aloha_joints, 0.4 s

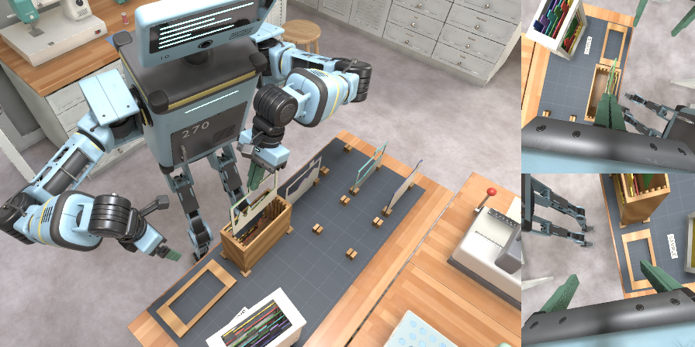R joints 85 64 -43 114 -73 106 -53, 398 -299 195, -9 32 -94, 97 26 -1, 110. L joints 123 13 -75 93 -78 87 7, 442 -56 297, 9 -34 -93, -97 -24 -1, 1. Torso joints 464. Base. Camera 897 -333 1004, -52 34 -78, 55 83 0
[2.154, 0.233, -1.302, 1.618, -1.357, 1.516, 0.121, 0.01, 1.479, 1.109, -0.752, 1.982, -1.268, 1.852, -0.921, 1.00, 0.464, 0.000, 0.000, 0.000]

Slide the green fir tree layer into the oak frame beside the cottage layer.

[2.140, 0.238, -1.311, 1.635, -1.370, 1.503, 0.127, 0.00, 1.479, 1.109, -0.752, 1.982, -1.268, 1.852, -0.921, 1.00, 0.464, 0.000, 0.000, 0.000]
